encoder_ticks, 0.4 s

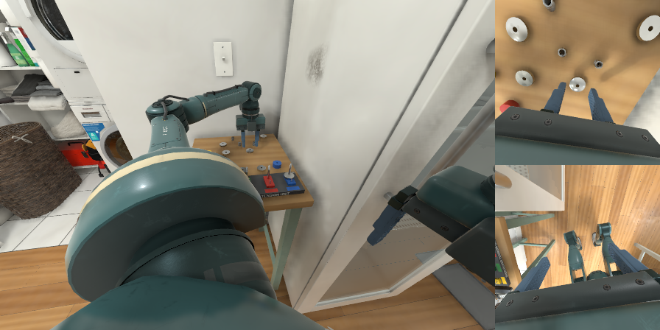R joints 111 5 -77 105 -66 98 -75, 283 56 167, 0 0 -100, 0 -100 0, 110. L joints 51 93 -46 77 91 -95 57, 342 637 39, 0 0 -100, 95 -30 0, 43. Torso joints 257. Base. Head 65 36. Camera 67 79 380, 34 73 -59, 90 -43 0
3306,2101,1173,3244,1295,3163,1189,110,2625,3102,1520,2921,3080,970,2701,43,257,0,0,2048,2785,2459

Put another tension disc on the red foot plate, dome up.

3306,2101,1173,3244,1296,3164,1189,110,2622,3103,1516,2924,3080,978,2704,43,257,0,0,2048,2784,2459
